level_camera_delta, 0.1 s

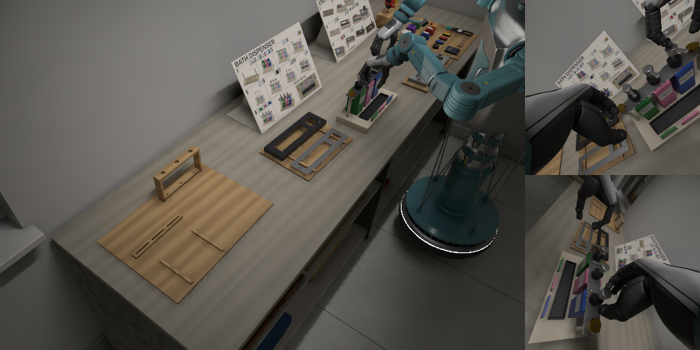R 485 920 1576, -1 100 0, -92 0 -40, 31, tips 15 24 125, 24 70 126, 6 70 126. L 411 918 1368, 0 100 0, 81 0 -58, 31, tips 15 -24 125, 24 -70 125, 6 -70 125. Base. Camera 1139, 0 72 70, 100 -1 0

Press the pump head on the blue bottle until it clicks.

R502502501500500499501t500500500i500500500m500500500 L500500500500500500501t500500500i500500501m500499501 B500500500
